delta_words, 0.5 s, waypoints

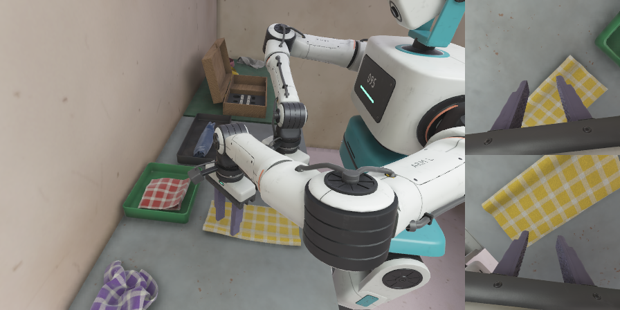R 154 543 566, 0 100 0, -65 0 76, 50. L 9 543 452, 0 100 0, -65 0 76, 50. Base. Camera 624, 2 58 81, 100 -4 0

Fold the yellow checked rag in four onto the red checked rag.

R left 48 down 14 away 15 ccw 31 L right 53 down 13 away 8 ccw 31 B500500500
